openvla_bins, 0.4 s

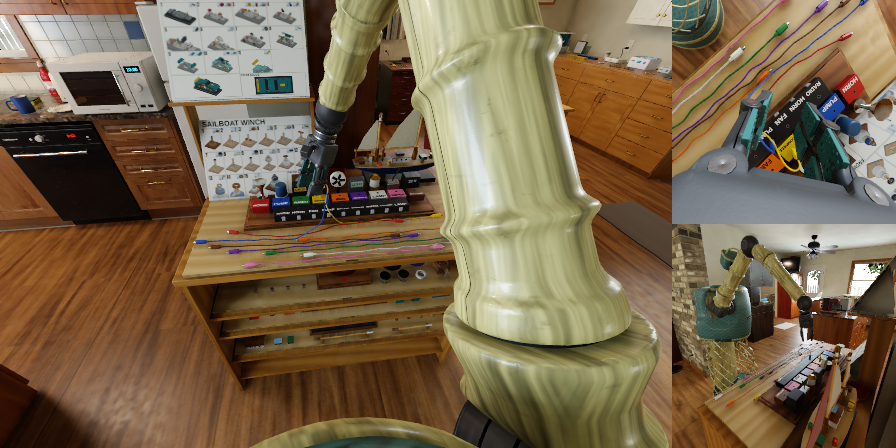R -78 -115 831, -30 77 56, -62 -60 50, 41. Base. Head -29 39. Camera 619, 0 -77 -64

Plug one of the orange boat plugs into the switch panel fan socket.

130 165 105 98 106 170 107 128 128 128 128 128
